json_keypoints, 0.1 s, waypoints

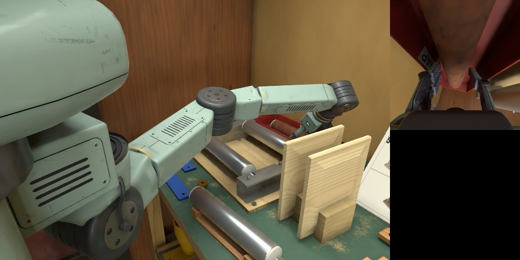R 978 -1 34, 36 55 -75, -92 35 -19, 60. Base. Camera 104 -343 477, 65 64 -42, 68 -73 -6
{"arm": {"points": [934.1, -66.5, 124.5, 1014.4, -14.6, 41.7, 940.7, 13.2, 26.4]}, "base": [0.0, 0.0, 0.000]}

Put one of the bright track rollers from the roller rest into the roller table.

{"arm": {"points": [920.4, -73.3, 166.2, 1000.7, -21.3, 83.4, 926.9, 6.5, 68.1]}, "base": [-0.4, -0.2, 0.000]}
